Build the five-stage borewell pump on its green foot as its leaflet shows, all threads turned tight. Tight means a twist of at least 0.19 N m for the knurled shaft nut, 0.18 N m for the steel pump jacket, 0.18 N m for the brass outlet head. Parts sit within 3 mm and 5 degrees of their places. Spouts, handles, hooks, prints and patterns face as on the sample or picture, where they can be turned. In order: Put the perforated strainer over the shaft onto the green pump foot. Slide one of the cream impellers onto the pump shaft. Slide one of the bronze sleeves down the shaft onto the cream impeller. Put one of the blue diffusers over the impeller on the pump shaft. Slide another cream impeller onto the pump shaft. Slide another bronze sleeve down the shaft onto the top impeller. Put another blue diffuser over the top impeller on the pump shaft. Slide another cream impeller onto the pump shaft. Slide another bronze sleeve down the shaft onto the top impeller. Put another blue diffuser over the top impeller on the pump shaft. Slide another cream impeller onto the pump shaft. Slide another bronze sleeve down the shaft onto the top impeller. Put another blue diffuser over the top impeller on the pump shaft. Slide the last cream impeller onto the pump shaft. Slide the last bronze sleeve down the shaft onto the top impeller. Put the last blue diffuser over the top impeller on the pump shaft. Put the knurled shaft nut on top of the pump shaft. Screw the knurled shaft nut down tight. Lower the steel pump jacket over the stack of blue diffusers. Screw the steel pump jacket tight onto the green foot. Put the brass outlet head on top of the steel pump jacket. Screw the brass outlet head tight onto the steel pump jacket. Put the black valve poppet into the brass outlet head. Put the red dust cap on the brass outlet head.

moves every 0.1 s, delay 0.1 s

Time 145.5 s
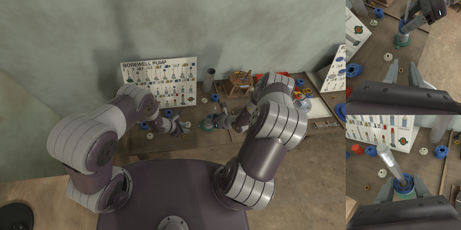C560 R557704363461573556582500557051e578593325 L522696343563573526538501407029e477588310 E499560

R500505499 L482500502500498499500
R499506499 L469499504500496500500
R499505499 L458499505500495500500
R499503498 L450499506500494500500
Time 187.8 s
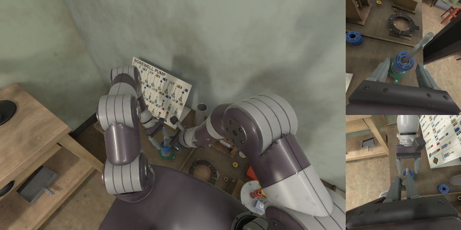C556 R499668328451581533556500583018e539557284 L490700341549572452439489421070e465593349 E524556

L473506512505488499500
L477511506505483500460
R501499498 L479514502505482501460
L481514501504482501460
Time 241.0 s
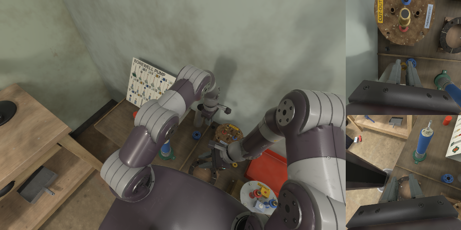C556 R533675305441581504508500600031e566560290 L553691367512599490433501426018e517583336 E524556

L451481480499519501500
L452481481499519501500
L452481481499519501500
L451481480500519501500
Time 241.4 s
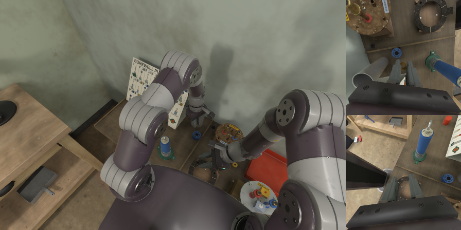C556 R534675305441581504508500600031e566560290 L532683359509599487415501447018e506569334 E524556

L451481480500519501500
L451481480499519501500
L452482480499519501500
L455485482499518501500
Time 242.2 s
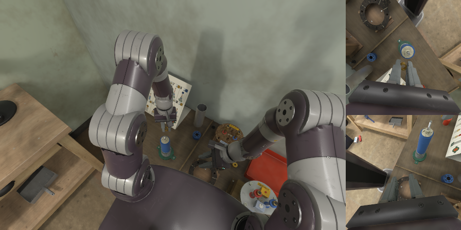C556 R534675305441581504508500600031e567560291 L494671345501599485400501495018e485552325 E524556

L497499498
L500499498500501500500
hold
hold
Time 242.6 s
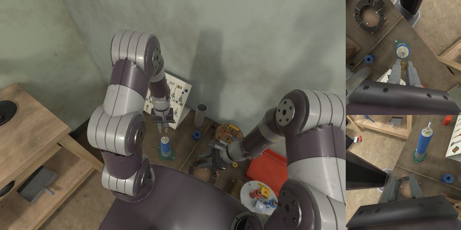C556 R534675305441581504508500600031e566560290 L492671344500599484400500499018e484551324 E524556

hold
hold
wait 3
R501503505500501499539 L501500493
R501509512500502498500 L503501486
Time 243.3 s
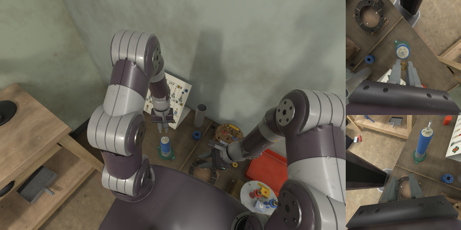C556 R534675305442581504508500600031e566560290 L492671344500599484400500499018e484551324 E524556

R501517523500503497500 L503502483
R502523532500504496500 L503503485
R503528539500505495500 L502507490
R503530542500506494500 L500509496
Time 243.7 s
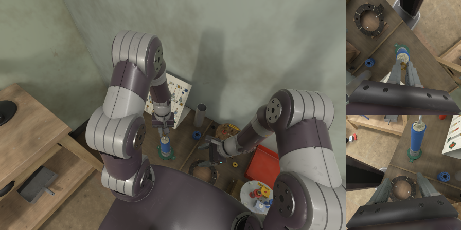C556 R534683315445583506512500599070e565567297 L493672338500599485400500499018e485551323 E524556

R502531543500506494500 L499509499
R502530543500506494500 L499509499
R503530543500506494500 L500509499
R504531544500506494500 L500509498
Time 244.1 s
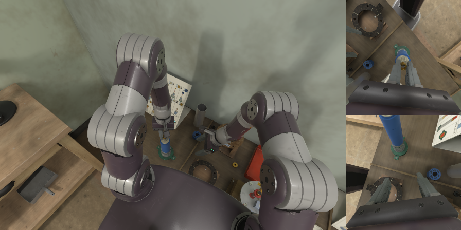C556 R535696333453588509520501598070e562579307 L493676337500599484400500499018e486554325 E524556

R503531544499506494500 L500509498
R503530543499506494500 L501508499
R503528541500506494500
R503525536500505494500 L500500499500500500512
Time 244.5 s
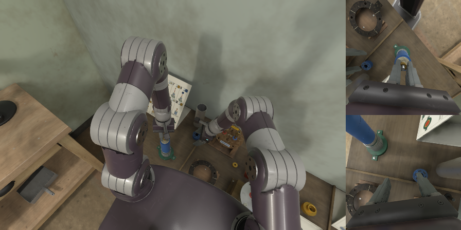C556 R537710352461592509528502596070e559595316 L493680337500599484400500499018e487557327 E524556

R503519526500504496500
R502511517501503498500
R501504509
hold
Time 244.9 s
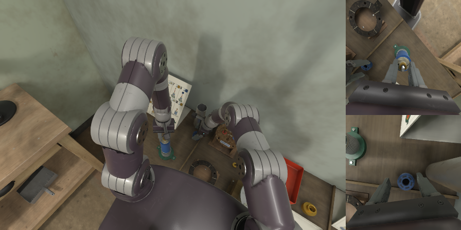C556 R538719363467594511533501594070e558607318 L493681337500599484400500499030e487558327 E524556

L500493499
L500486499
L496477501
L489473504
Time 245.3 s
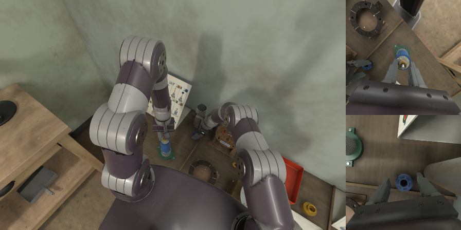C556 R538719364467594511533500594070e557608319 L493678337500599484400500499030e487555326 E524556

L475481510
R500499499500500499500 L462492516
L456498519
L454500520
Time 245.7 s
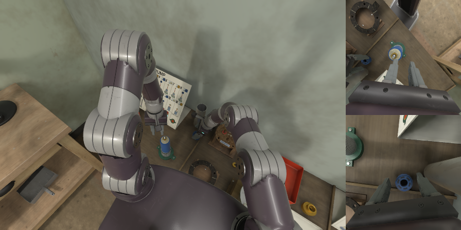C556 R538719365468594512533500594070e557608319 L483670342501599484400501499030e478550323 E524556

L454500519
L454500518
L454500518
L456500519
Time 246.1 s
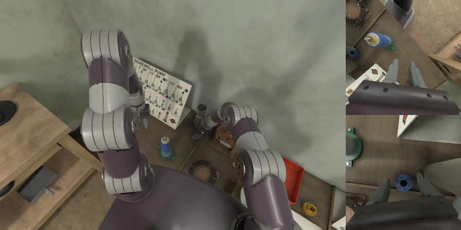C556 R538719364468594511533500594070e557608318 L463670350501599484400501499030e466553327 E524556

L459500517
L463499516501500501500
L473499511
L483499506
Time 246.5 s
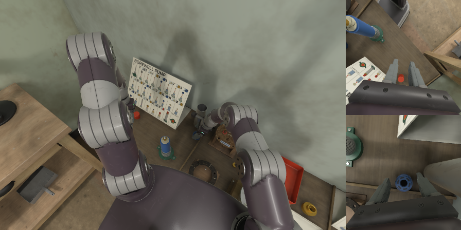C556 R538719364468594511533500594070e558608318 L446670358501599484400501499030e457556330 E524556

L492500502
hold
hold
hold
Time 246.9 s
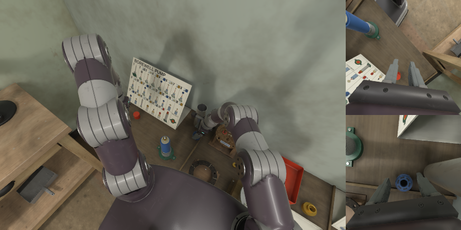C556 R538719364468594511533500594070e558608319 L441670360500599484400500499030e454558331 E524556

hold
R501503497
R502508496
R502511497
R501512498
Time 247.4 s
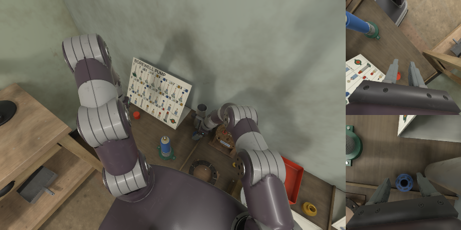C556 R538721364468594511533500594070e558609319 L441670360500599484400500499030e454558331 E524556

R501511499
R501509499
R500505499
hold
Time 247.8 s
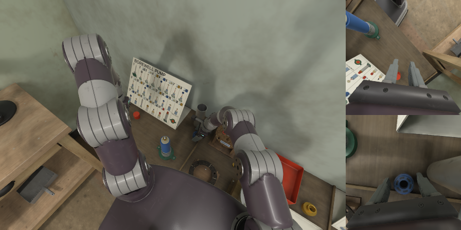C556 R538726364468594511533500594070e558614318 L441670360500599484400500499030e454558331 E524556

hold
R501498498500500500477
hold
R500499499
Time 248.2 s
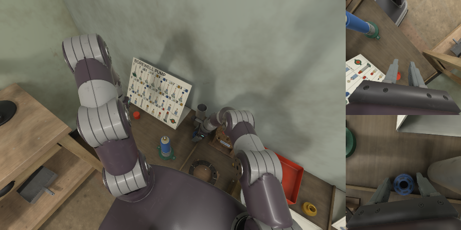C556 R538727364468594511533500594055e558615318 L441670360500599484400500499030e454558331 E524556

hold
R500498499
R501491499
R499483498
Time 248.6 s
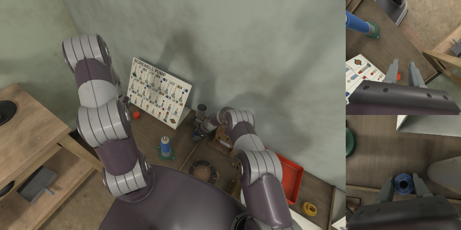C556 R538726364468594511533500594051e558614318 L441670360500599484400500499030e454558331 E524556

R493472492
R485463484
R478458478
R473459473499499501500
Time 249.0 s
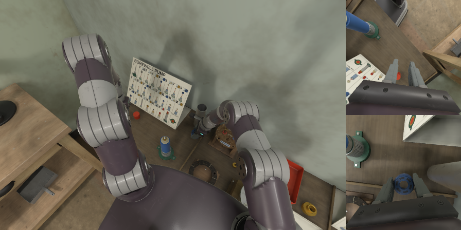C556 R534713360469594512534499594051e555602317 L441670360500599484400500499030e454558331 E524556

R471459471
R471459471
R471460471
R470460471
